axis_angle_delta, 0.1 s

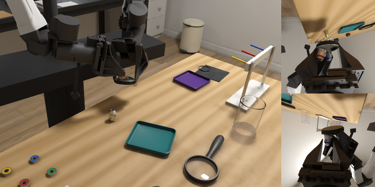R 375 21 120, 39 90 -20, -92 38 -8, 32. L 373 44 89, 51 -71 -48, 84 52 13, 69. Camera 982 -435 510, -63 57 -52, 64 77 6

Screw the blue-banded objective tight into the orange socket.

right position: 0.0 0.1 0.4; rotation: -0.12 -0.11 0.99 8.7; gripper: 3.2
left position: 0.1 0.0 0.2; rotation: 0.09 0.09 -0.99 8.5; gripper: 5.9
